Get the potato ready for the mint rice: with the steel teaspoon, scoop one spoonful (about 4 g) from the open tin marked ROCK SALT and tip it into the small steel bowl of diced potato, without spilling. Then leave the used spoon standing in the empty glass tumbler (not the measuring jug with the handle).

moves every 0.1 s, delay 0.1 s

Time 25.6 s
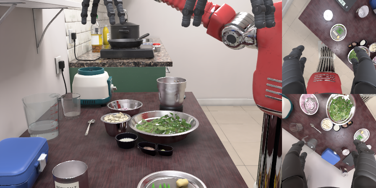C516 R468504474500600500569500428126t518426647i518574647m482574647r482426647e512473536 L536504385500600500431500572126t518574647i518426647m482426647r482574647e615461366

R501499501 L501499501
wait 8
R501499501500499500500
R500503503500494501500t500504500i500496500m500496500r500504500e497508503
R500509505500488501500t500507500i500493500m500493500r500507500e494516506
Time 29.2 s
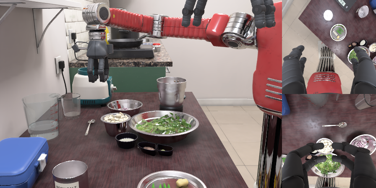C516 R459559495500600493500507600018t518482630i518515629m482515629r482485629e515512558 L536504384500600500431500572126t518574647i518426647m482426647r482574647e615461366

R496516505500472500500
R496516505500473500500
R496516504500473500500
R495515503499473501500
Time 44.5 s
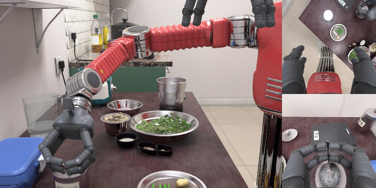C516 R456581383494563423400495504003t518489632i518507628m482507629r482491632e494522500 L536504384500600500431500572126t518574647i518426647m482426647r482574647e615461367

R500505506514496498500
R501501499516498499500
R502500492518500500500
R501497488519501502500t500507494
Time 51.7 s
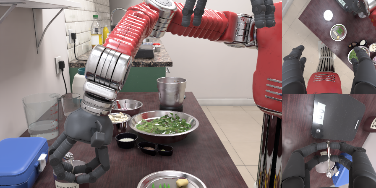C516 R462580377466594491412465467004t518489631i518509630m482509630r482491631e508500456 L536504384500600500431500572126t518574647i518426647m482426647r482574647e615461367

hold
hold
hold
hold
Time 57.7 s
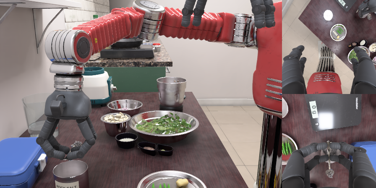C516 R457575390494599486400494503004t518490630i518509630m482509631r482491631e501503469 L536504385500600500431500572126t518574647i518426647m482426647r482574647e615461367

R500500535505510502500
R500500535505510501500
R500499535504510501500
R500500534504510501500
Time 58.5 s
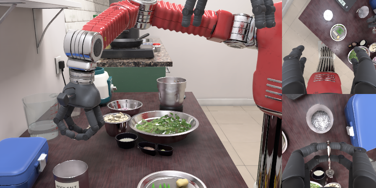C516 R456577420488599501406488531004t518489630i518509630m482509631r482491631e496496492 L536504384500600500431500572126t518574647i518426647m482426647r482574647e615461367

R501502532504509499500e498507523
R500503531503508499500e498507521
R500503530503508499500e500502520
R500503530503509498500
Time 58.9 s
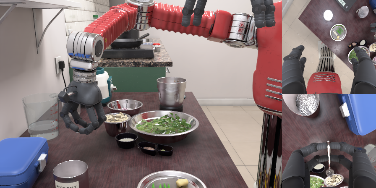C516 R456578434489599508411487544004t518489630i518509630m482509631r482491631e496498502 L536504385500600500431500572126t518574647i518426647m482426647r482574647e615461367

R500503531503509498500
R500504531503509498500
R500504530503509498500e501510521
R501503530503508498500e501511520
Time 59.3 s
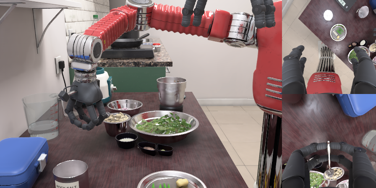C516 R456580448493599513417487555004t518489630i518509630m482509631r482491631e496499511 L536504385500600500431500572126t518574647i518426647m482426647r482574647e615461366

R500503531503508498500e502507519
R500502530503509498500
R501503527503508498500
R500503522503506499500i500491494
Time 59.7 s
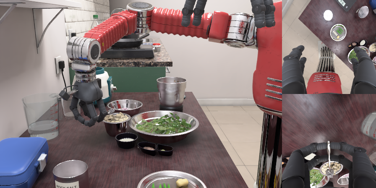C516 R456582461498598518425486565004t518489630i518509630m482509631r482491631e497503519 L536504385500600500431500572126t518574647i518426647m482426647r482574647e615461367

R500501516502504499500
R501500510501503499500
R501499505
hold
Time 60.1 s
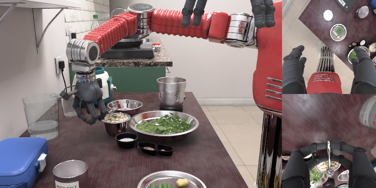C516 R456584468501598521429486569004t518489630i518509630m482509631r482491631e497504523 L536504385500600500431500572126t518574647i518426647m482426647r482574647e615461366

hold
hold
R500495500494500500500
R500492500488500500500
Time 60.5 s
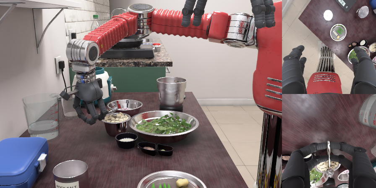C516 R456584469501598521430486570004t518489630i518509630m482509631r482491631e497504523 L536504385500600500431500572126t518574647i518426647m482426647r482574647e615461366

R501491502485499500500
R501490502483499500500
R500490501481499500500
R500490500480499500500
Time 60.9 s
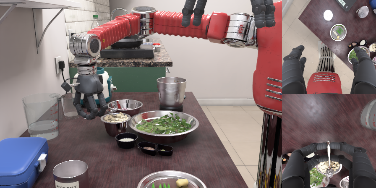C516 R456581468501600500429501570004t518489630i518509630m482509631r482491631e501506534 L536504385500600500431500572126t518574647i518426647m482426647r482574647e615461366

R500490501481499499500
R500490501481499499500
R501490502481497500500
R503489503482496500500
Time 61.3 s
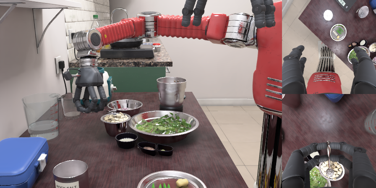C516 R455577467502596472428521566004t518489630i518509630m482509631r482491631e506510546 L536504385500600500431500572126t518574647i518426647m482426647r482574647e615461366

R504489504482495499500
R504489504482494499500
R504489504483494499500
R505489504482493499500
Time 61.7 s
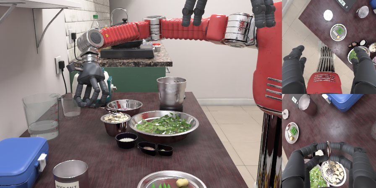C516 R457572468506585447424538552004t518489630i518509630m482509630r482491631e512513555 L536504385500600500431500572126t518574647i518426647m482426647r482574647e615461366

R505489505482493500500i500492495
R505490505483493500500
R505490505483492500500
R506491505484490501500
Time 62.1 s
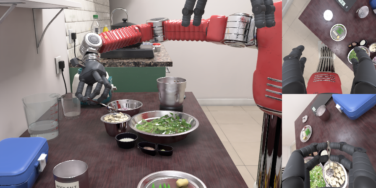C516 R459568469513568428420550533004t518489630i518509630m482509631r482491631e516515560 L536504385500600500431500572126t518574647i518426647m482426647r482574647e615461366

R506492506484489501500
R506492507484489501500
R507492507484490501500
R507492506485490501500
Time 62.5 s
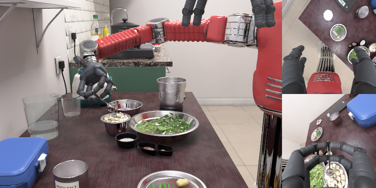C516 R461564471525549416416554507004t518489630i518509630m482509631r482491631e516516560 L536504385500600500431500572126t518574647i518426647m482426647r482574647e615461366

R505492505487491502500
R504493504489492501500
R503496502494495500500
hold
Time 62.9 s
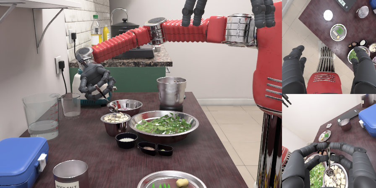C516 R464561473535532412416552485004t518489630i518509630m482509630r482491631e514516558 L536504385500600500431500572126t518574647i518426647m482426647r482574647e615461366

hold
hold
hold
hold
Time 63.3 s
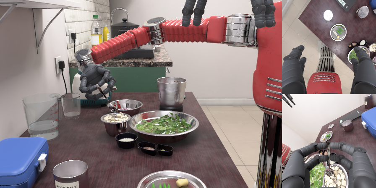C516 R464560473537531412416552483004t518489630i518509630m482509630r482491631e513516557 L536504385500600500431500572126t518574647i518426647m482426647r482574647e615461366

hold
hold
R501498501
R501493501500499500500
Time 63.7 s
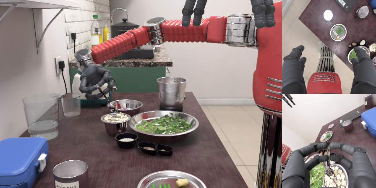C516 R464560473537531412416552483004t518489630i518509630m482509630r482491631e513516557 L536504385500600500431500572126t518574647i518426647m482426647r482574647e615461366

R501488499501498500500
R500483491502498502500
R499481480503498504500
R497485464503500507500
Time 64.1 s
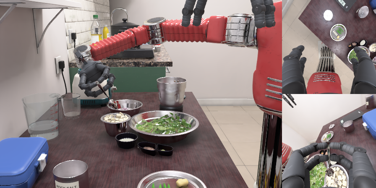C516 R464556472538532414416551482004t518489630i518509630m482509630r482491631e513516557 L536504385500600500431500572126t518574647i518426647m482426647r482574647e615461366

R496492452503502509500
R496495447504504510500m499493495r499509494e487490482 Le501500500
R496496446504504511500
R495496447503504511500
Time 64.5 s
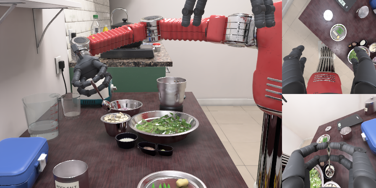C516 R462553453532541415410541486004t518489630i518509630m482509630r482491631e509513550 L536504385500600500431500572126t518574647i518426647m482426647r482574647e615461367

R496499448502504510500
R496500451502504510500
R496500453501504509500
R496500453500505509500e487492471
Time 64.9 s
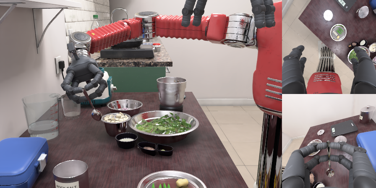C516 R460553430521549415404527492004t518489630i518509630m482509630r482491630e503509539 L536504384500600500431500572126t518574647i518426647m482426647r482574647e615461367

R496502455500505509500e489491471
R496503457500504508500
R496504458499504508500
R496504458499504508500
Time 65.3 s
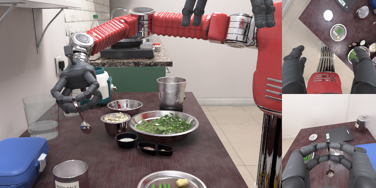C516 R458554409510551415401515498004t518489630i518509630m482509630r482491630e498506526 L536504384500600500431500572126t518574647i518426647m482426647r482574647e615461367

R497504459499504508500
R497503460499504508500
R497503466499504507500
R498502474499503505500
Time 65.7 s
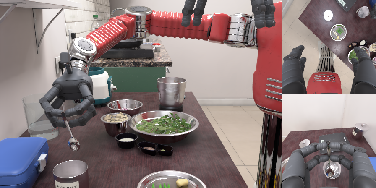C516 R456556391499550414400503503004t518489630i518509630m482509630r482491630e495506512 L536504384500600500431500572126t518574647i518426647m482426647r482574647e615461367

R500501485499502503500
R500499494
hold
hold
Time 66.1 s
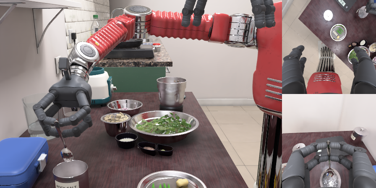C516 R455557383494549413400498506004t518489630i518509630m482509630r482491630e494506505 L536504384500600500431500572126t518574647i518426647m482426647r482574647e615461367

hold
R501503502499499500500
R502508502t500504498i499492496r499509494
R502513503497499500500
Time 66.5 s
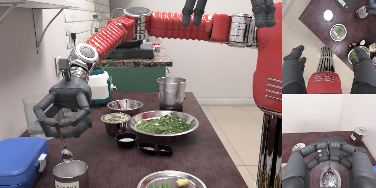C516 R455559383495548413400499505004t518489630i518509630m482509630r482491630e494507505 L536504384500600500431500572126t518574647i518426647m482426647r482574647e615461367

R504515503496499499500
R503518504496498499500
R503517503496498499500
R504518503496498499500e502530505
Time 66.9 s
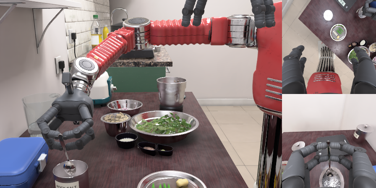C516 R456566384497544410400500503004t518489630i518509630m482509630r482491630e494516507 L536504385500600500431500572126t518574647i518426647m482426647r482574647e615461367

R504517503496498499500e503532504
R503518503496499500500e505532505
R503515502498499500500e504525502
R504512500505499499500e500504495
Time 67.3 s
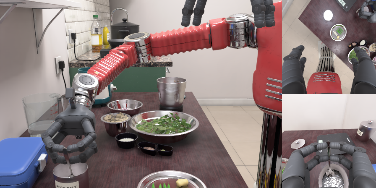C516 R458575385500539408400501501004t518489630i518509630m482509630r482491630e496529509 L536504385500600500431500572126t518574647i518426647m482426647r482574647e615461367

R502507497512499499500
R501503496515500500500
R501504498516500500500
R500505501516500500500
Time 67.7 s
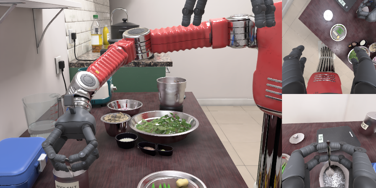C516 R458579384501554416400502500004t518489631i518509630m482509630r482491630e495525504 L536504384500600500431500572126t518574647i518426647m482426647r482574647e615461367

R499506503517501500500
R499507503517501500500
R498506502517500500500
R498502497518500500500
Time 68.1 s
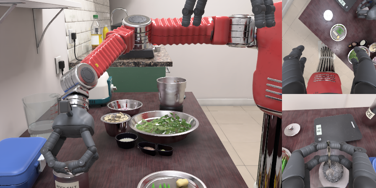C516 R458583385500573432400502501004t518489630i518509630m482509630r482491630e494514496 L536504385500600500431500572126t518574647i518426647m482426647r482574647e615461367

R499498492519500500500
R498496489519500500500
R497498490519500500500
R497497491519500500500
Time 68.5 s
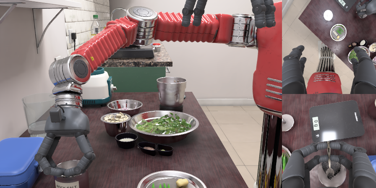C516 R456584382501589454400502502004t518489630i518509630m482509630r482491630e497508479 L536504384500600500431500572126t518574647i518426647m482426647r482574647e615461367

R498496491519500500500
R499491492514500501500
R500485493509500501500
R500481496504500500500
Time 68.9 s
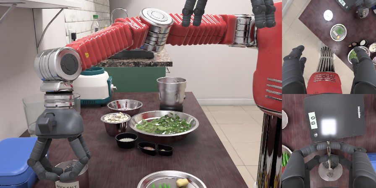C516 R455582379500597477400501502004t518489631i518509630m482509630r482491630e506511457 L536504384500600500431500572126t518574647i518426647m482426647r482574647e615461367

R501480496
R500482496
R501485497
R501490499
